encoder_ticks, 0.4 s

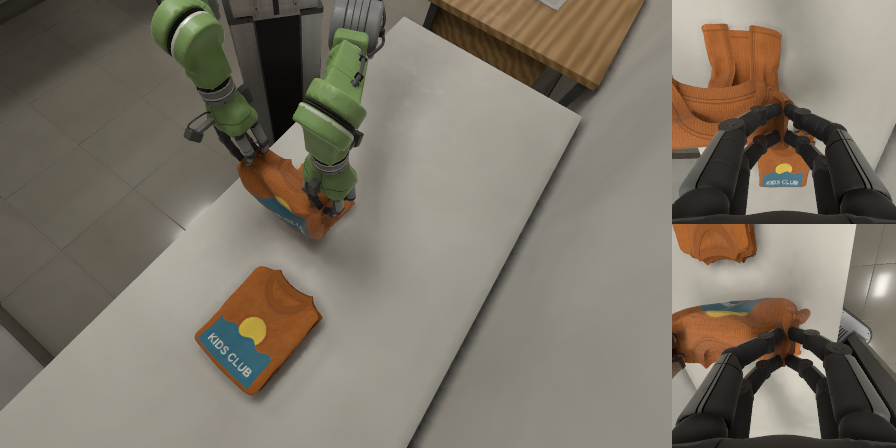R joints 0 -49 85 85 132 143 -88, 407 -165 1049, 17 14 -98, -81 -55 -22, 1, tips 18 -6 148, 18 11 148, -18 8 148, -18 -8 148. L joints -28 24 43 47 114 151 -1, 557 -37 1047, 2 5 -100, 82 58 5, 0, tips 19 6 148, 18 -9 148, -18 -10 148, -18 6 148. Torso joints 811. Base. Camera 810 -150 1622, -33 18 -93, 30 95 8
2053,1494,3011,3011,3553,3677,1051,1,18,-6,148,18,11,148,-18,8,148,-18,-8,148,1732,2318,2537,2584,3343,3764,2038,0,19,6,148,18,-9,148,-18,-10,148,-18,6,148,811,0,0,2048

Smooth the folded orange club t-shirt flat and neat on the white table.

2024,1462,2994,3151,3543,3638,1119,0,19,24,129,18,-31,121,-18,-32,120,-18,31,120,1739,2273,2628,2621,3333,3784,2010,0,19,-23,129,18,32,119,-18,31,120,-18,-36,118,810,0,0,2048
